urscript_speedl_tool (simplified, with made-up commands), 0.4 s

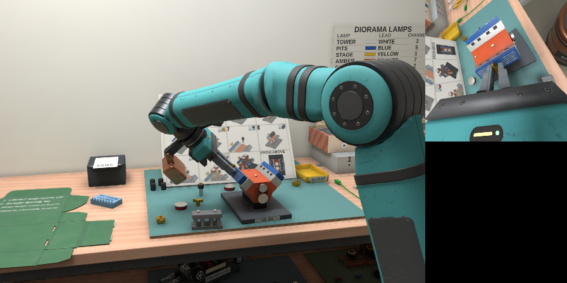R 43 342 1056, 68 71 18, 2 23 -97, 11. Camera 473, 0 24 97, 100 1 0

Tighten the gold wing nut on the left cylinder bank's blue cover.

speedl(in_tool([-0.001, 0.001, 0.002, 0.01, -0.02, 0.01]), a=5)
rq_move(195)
